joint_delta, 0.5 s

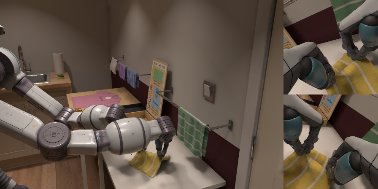R joints 87 25 -55 47 93 -70 -50, 918 -166 874, -12 11 -99, 49 87 4, 0, tips 23 54 150, 30 66 154, 6 66 153. L joints 67 -1 -44 80 -8 -96 76, 838 -93 876, 13 -9 -99, -82 -57 -6, 0, tips 21 -48 154, 27 -67 156, 6 -65 153. Torso joints 476. Base. Camera 693 -1215 1543, 12 94 -31, 99 -13 -1

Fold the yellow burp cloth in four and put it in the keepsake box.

R515528488558506504555501t502517493i499484493m501494497 L522507501528517471476500t504470488i502522490m500505498 B500500500
